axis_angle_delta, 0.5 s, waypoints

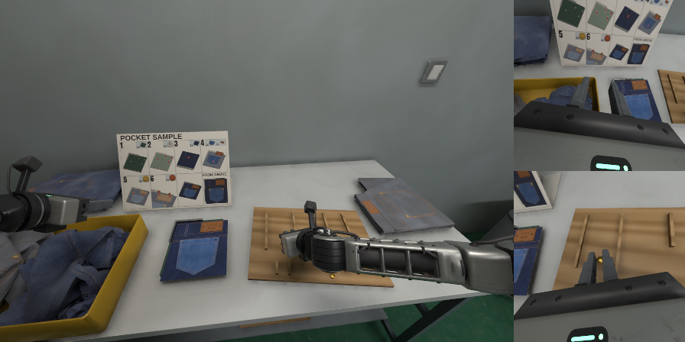R 472 -179 878, 74 6 -67, 9 -100 0, 12. L 539 310 1026, 74 -27 -61, -34 -94 0, 36. Base. Camera 127 -16 1361, 81 -15 -57, -18 -98 0

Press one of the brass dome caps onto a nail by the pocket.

right position: 2.3 20.3 -0.1; rotation: 0.01 -0.01 1.00 24.1; gripper: 1.0
left position: 0.0 0.0 0.0
base: 0.0 0.0 0.0
